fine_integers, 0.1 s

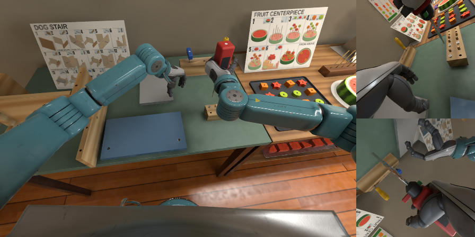R 594 -162 1060, 81 -59 -2, 59 81 2, 6, tips 9 17 125, 20 42 107, 5 34 97. L 591 16 915, 1 0 -100, -80 60 0, 59, tips 16 -10 124, 21 -83 125, 4 -83 125. Base. Camera 134 1 1367, 56 1 -83, 2 -100 0
59362,-16202,105964,5131,15231,-4730,572,871,1744,12522,2044,4215,10710,519,3417,9742,59081,1595,91516,-13933,28079,-1,5852,1556,-973,12440,2124,-8320,12531,398,-8331,12531,0,0,0

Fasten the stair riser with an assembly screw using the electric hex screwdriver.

59351,-16210,105964,5165,15293,-4728,0,1060,4490,12236,1928,3309,10128,536,2885,9174,59047,1602,91539,-13932,28077,-3,5834,1544,-959,12440,2122,-8327,12593,401,-8374,12593,10,14,0
